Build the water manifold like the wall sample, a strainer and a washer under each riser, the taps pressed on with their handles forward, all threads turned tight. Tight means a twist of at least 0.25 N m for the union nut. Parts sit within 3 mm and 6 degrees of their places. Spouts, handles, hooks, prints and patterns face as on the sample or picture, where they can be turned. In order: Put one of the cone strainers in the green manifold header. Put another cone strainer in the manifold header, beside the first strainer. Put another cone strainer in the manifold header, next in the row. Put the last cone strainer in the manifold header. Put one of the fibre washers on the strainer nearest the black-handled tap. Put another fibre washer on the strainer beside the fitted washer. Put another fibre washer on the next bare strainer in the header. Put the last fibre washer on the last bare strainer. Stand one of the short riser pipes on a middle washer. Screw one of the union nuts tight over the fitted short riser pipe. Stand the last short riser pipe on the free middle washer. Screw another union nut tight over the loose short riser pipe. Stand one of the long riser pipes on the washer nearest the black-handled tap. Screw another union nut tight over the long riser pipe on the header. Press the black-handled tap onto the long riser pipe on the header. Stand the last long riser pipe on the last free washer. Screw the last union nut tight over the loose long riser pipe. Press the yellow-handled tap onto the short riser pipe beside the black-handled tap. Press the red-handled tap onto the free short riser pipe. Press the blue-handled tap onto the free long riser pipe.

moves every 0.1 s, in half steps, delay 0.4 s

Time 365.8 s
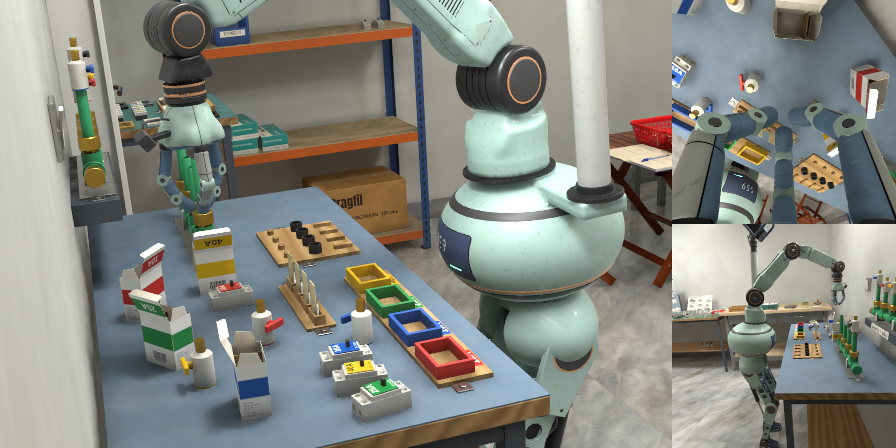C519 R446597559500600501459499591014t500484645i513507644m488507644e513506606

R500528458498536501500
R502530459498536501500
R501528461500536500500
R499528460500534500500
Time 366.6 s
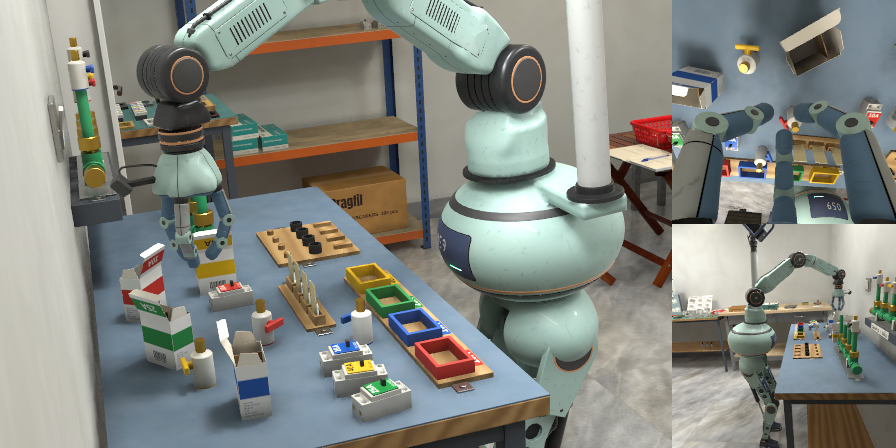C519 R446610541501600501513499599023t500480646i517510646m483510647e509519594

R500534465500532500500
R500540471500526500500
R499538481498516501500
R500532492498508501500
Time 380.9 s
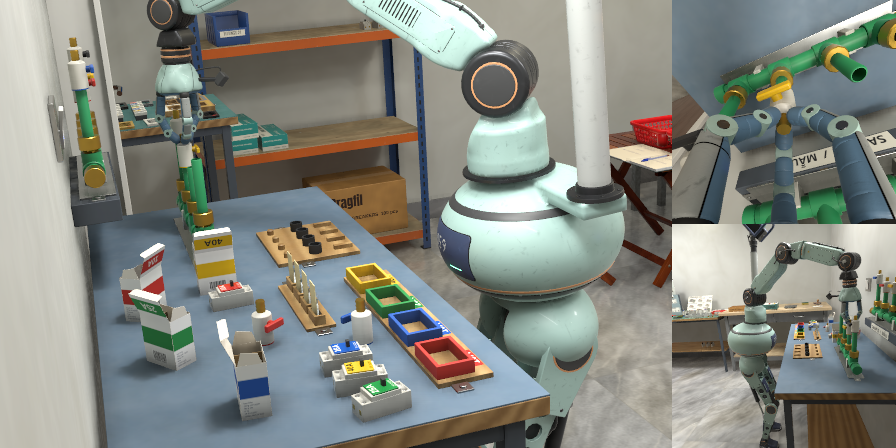C519 R416598694497600497442496419009t500488646i510506646m489506646e498517666

Rm488507500
Rt500491500m491505500
Rm497502500
hold
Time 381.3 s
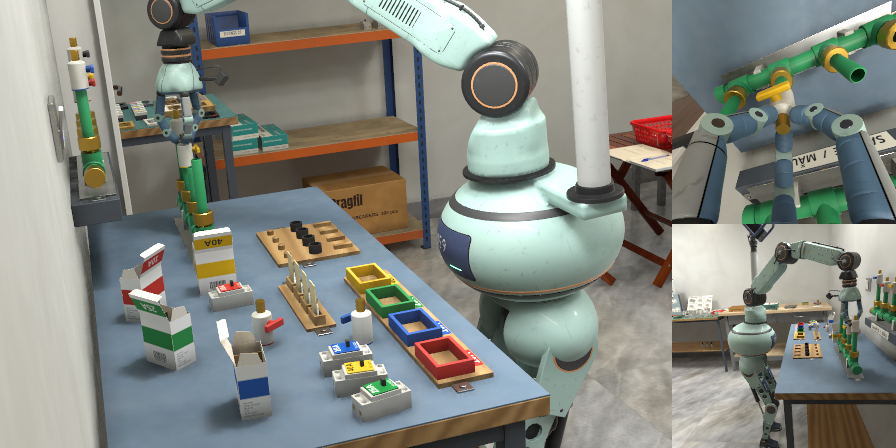C519 R417598694497600497442496418018t500483646i514508646m485509647e498517666

hold
hold
R500498500
R500486500
R501472496
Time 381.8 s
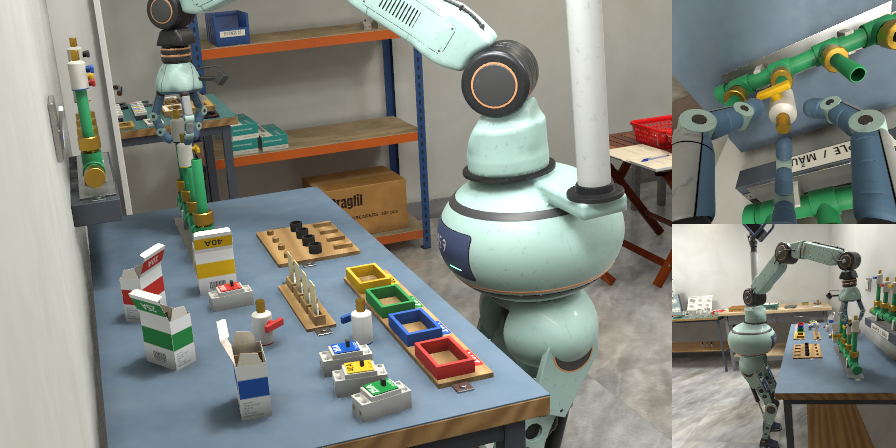C519 R417598694497600497442496418043t500471646i526515646m475515646e498517666

R508458481501502498500
R514454460501504498500
R524474432500508500500
R531498409500512500500
R534508400501512498500
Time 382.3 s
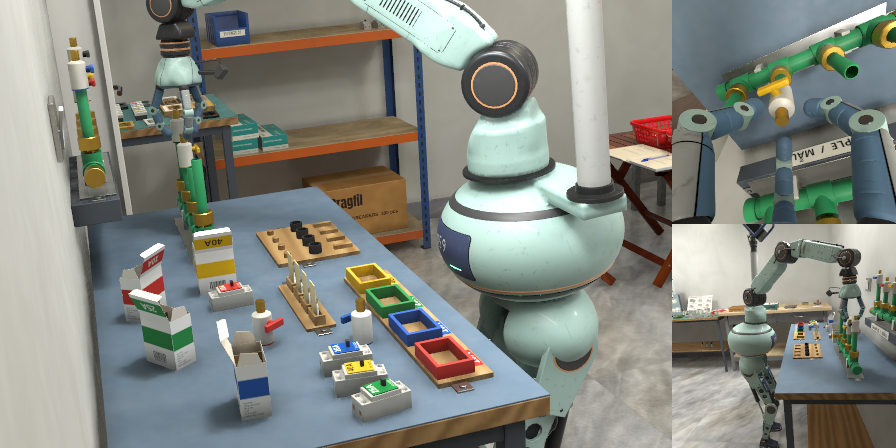C519 R417594693497600497442496419043t500471646i526515646m475515646e498516665

R533510401501510498500
R535512404498510499500
R535512402498512499500
R533510401500512500500
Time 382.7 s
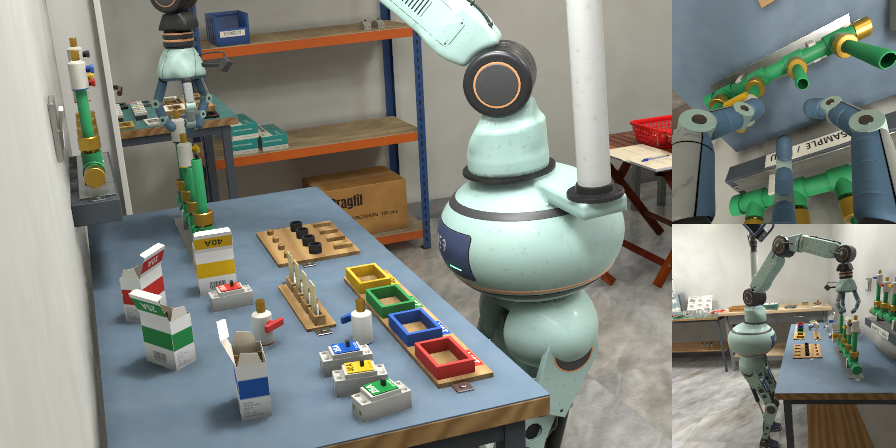C519 R423590677497600498437497423043t500471646i526515646m475515646e504507657

R533510401501512498500
R535512402499512498500
R535512402498510499500
R533510401498510499500
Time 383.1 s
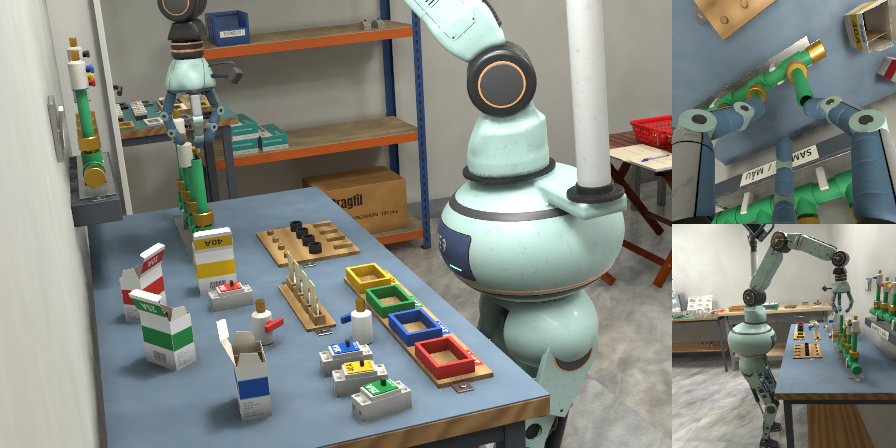C519 R430592655497600498430497429043t500471646i526515646m475515646e511499647

R533512401498512499500
R533512401498512499500
R536512400499510498500
R535512404499510498500
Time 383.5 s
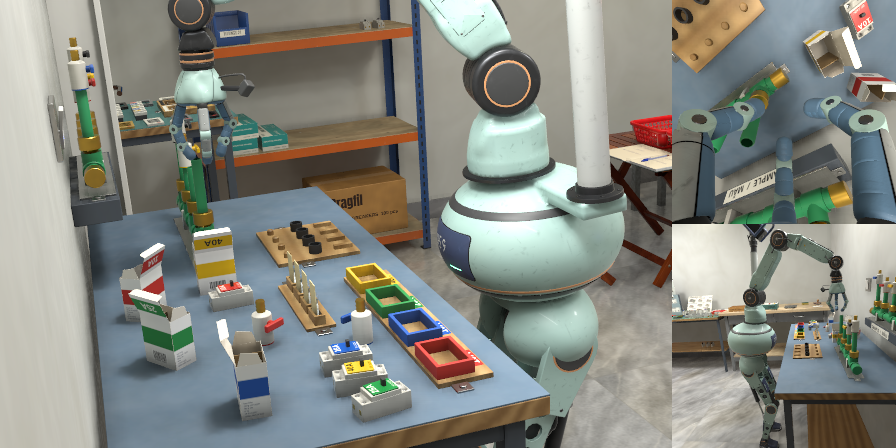C519 R438595633498600499424498435043t500471646i526515646m475515646e517495639

R533510401498512499500
R534510400500512500500
R536512400500512500500
R535516402498512499500
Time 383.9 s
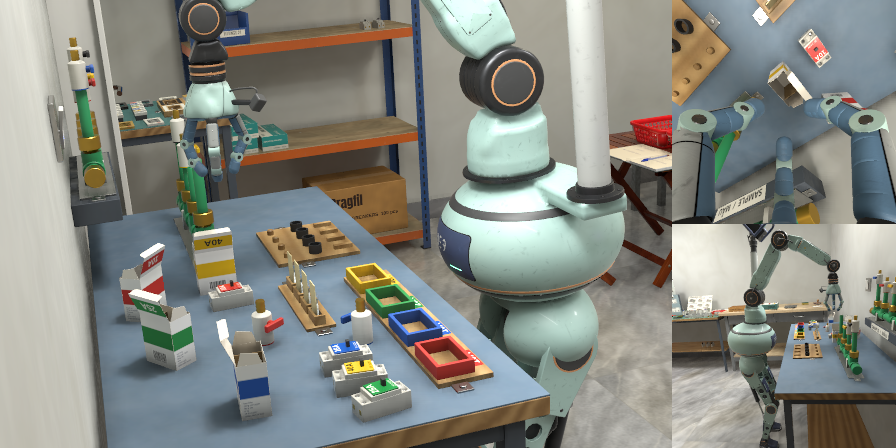C519 R446598611499600499419498442043t500471646i526515646m475515646e520493631

R533518403499510498500
R533526403499510498500
R532536407498510499500
R529550417498510499500
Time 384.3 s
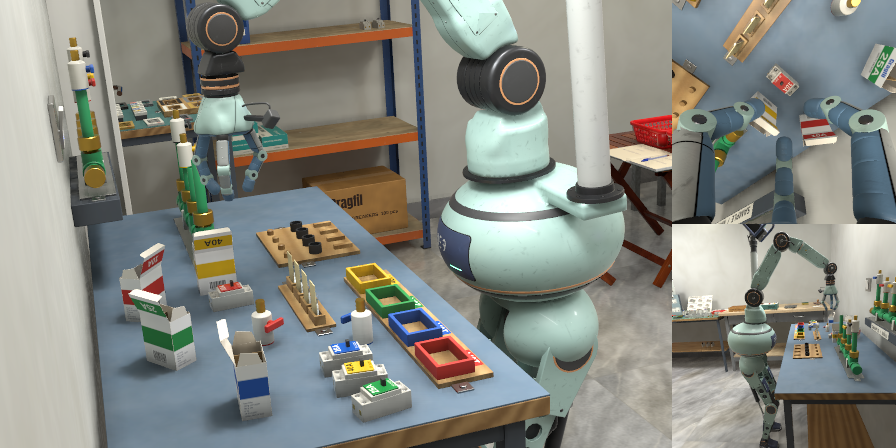C519 R454600589498600500414499450043t500471646i526515646m475515646e522494622

R527562429498508499500
R520572447498506499500
R512574466500504500500
R505560485
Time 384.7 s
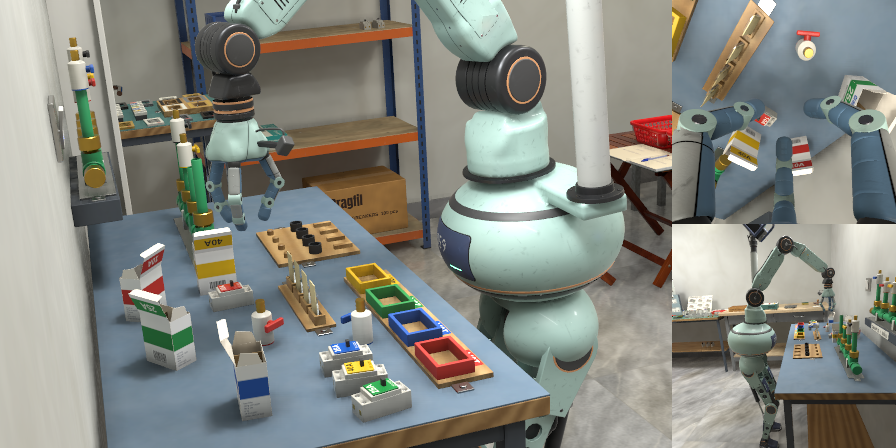C519 R461607569499600500410499457043t500471646i526515646m475515646e522497612

R501536496
R500518500
R500506500
hold
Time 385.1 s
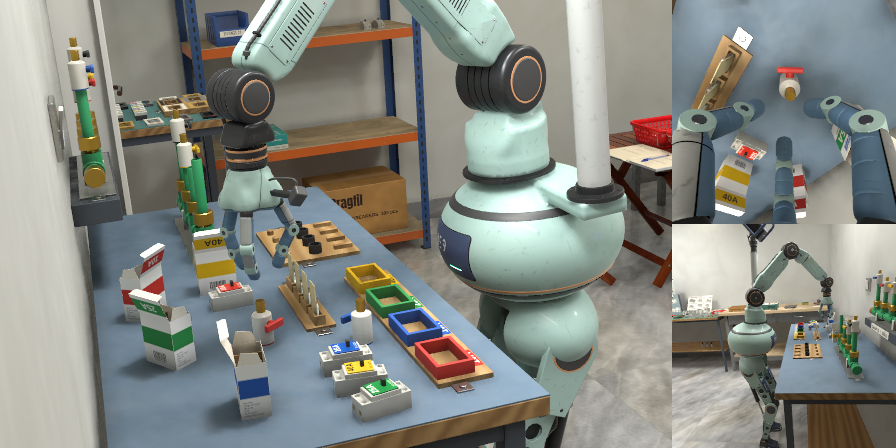C519 R465622558500600501408500461043t500471646i526515646m475515646e517505603

hold
R499510498500502500500
R496524493
R494538492500502500500
R496548493
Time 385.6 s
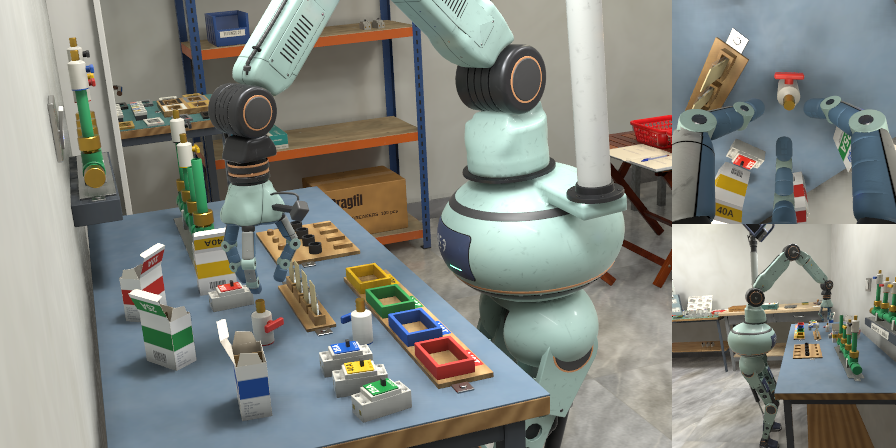C519 R465626558500600500408500461043t500471646i526515646m475515646e516507601

R499546498
R500536500
R500526500
R500516500
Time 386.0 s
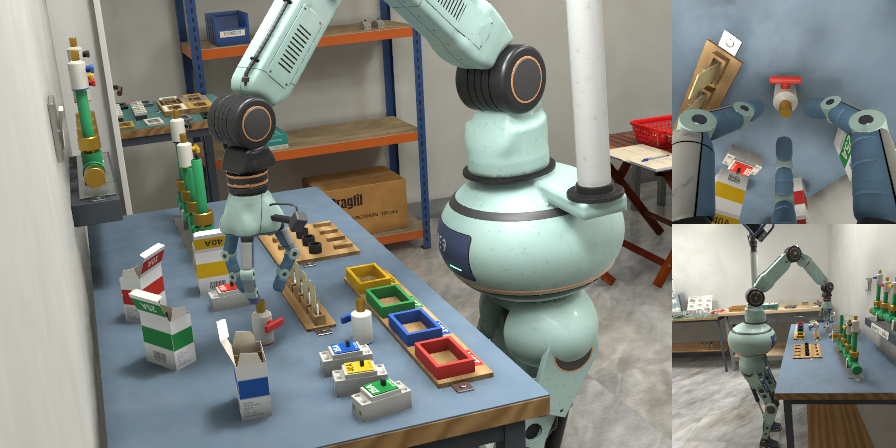C519 R464631557500600500407500462043t500471646i526515646m475515646e513510599

R500508500
hold
hold
Rt500505500i497498500m504498500
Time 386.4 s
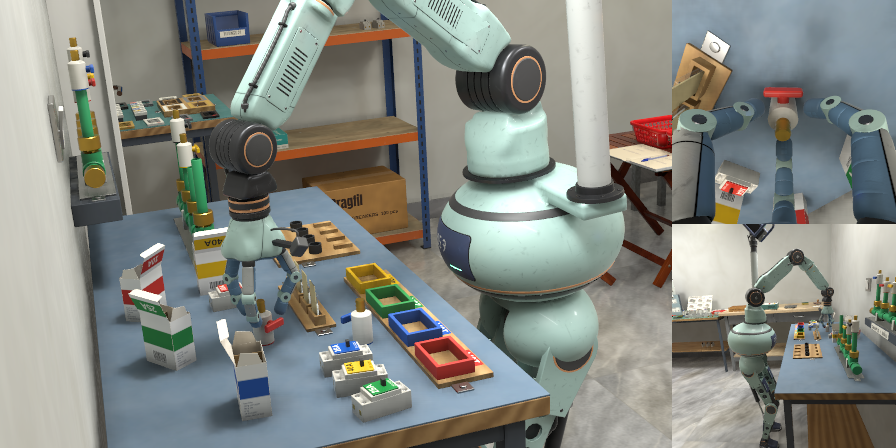C519 R464639557500600500407500462043t500471646i526515646m475515646e510515596

hold
Rt500505500i497498500
Rt500505500i497498500m504498500
Rt500505500i497498500m503498500
Rt500505500i497498500m503498500
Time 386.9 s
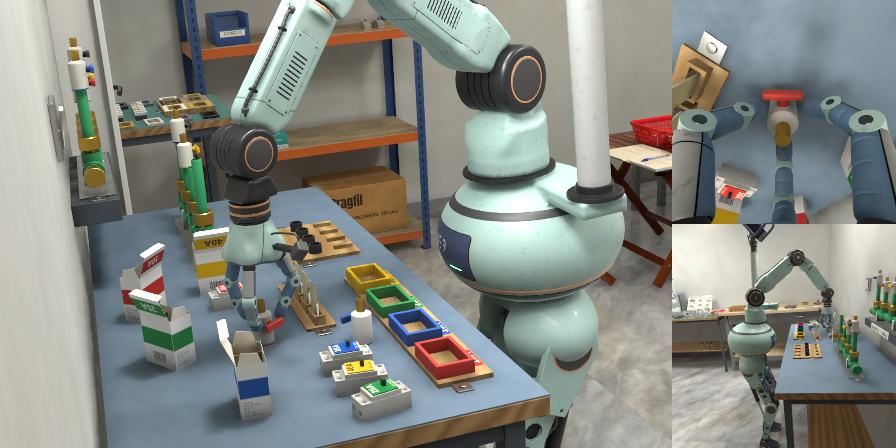C519 R464640557500600500407500462041t500472646i525515646m475515646e510516596

Rt500505500i497498500m504497500
Rt500499500i497498500m499500500
Rt500506497i493496497m508495496
R500502500t500520489i476487486m524486485
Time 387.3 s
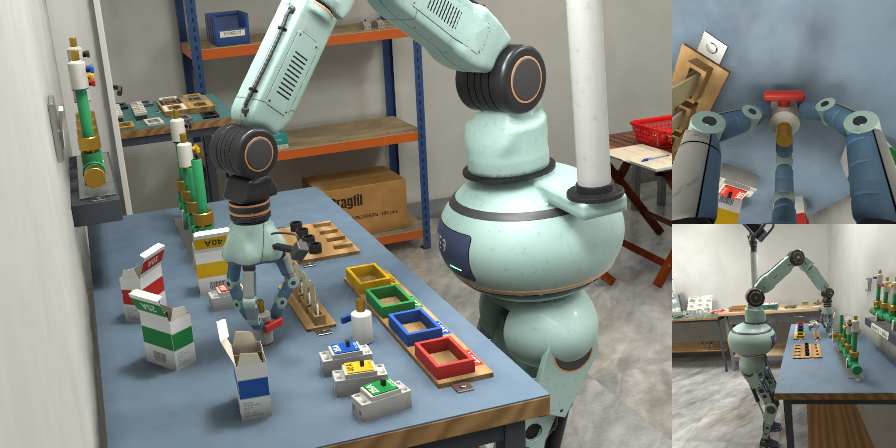C519 R464640557500600500407500462030t500479647i521512646m480512646e510516596

Rt500527485i470483479m531482478
Rt500525486
R500498500m529483480
R500490500
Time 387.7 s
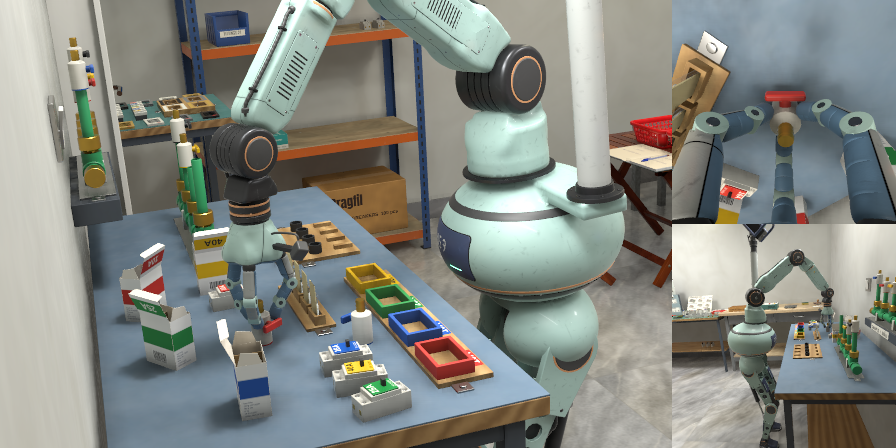C519 R464640557500600500407500462026t500481646i519511646m481511646e510516596

R499478502
R499458504
R497440510500498500500
R493422525500494500500
R486416542501490498500t500525485i469482477m531481477
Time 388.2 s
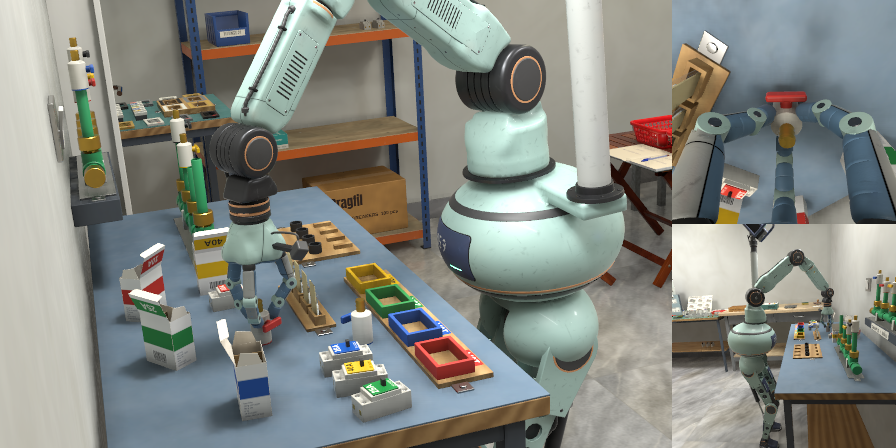C519 R464639557500600500407500462023t500483645i518511646m482511645e510515596

R479418558501486498500t500528483i466480473m534479473
R475428570500484500500t500531480i463478469m537478469
R472436579500482500500t500532478i462478466m539477466
R471446585502480501500
